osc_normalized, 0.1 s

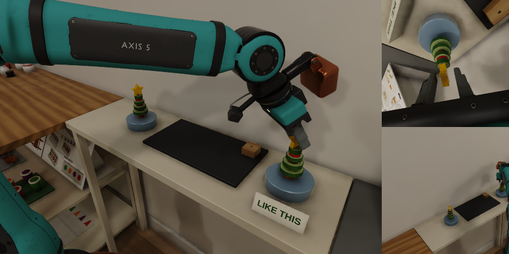R 429 -430 140, 36 -42 -84, 76 65 0, 35. Camera -76 -454 429, 76 43 -49, 48 -87 -3

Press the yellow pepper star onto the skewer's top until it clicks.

[-0.047, 0.046, 0.040, 0.010, -0.006, 0.000, 0.37]
